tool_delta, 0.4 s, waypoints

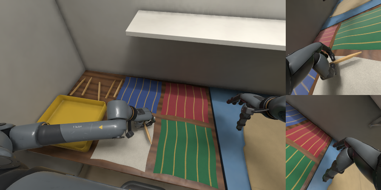R 370 441 268, 0 100 0, 21 0 98, 96, tips 17 -13 122, 29 106 123, 6 107 125, -18 107 121. L 11 588 289, 3 100 -1, -87 2 -49, 0, tips 17 -34 107, 25 -55 109, 6 -45 63, -14 -43 57. Base. Head 11 50. Camera 628, 0 77 64, 100 0 0

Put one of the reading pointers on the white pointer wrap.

Rt500500500 L469533500500499445500t501496498i500505497m500500500r500500500
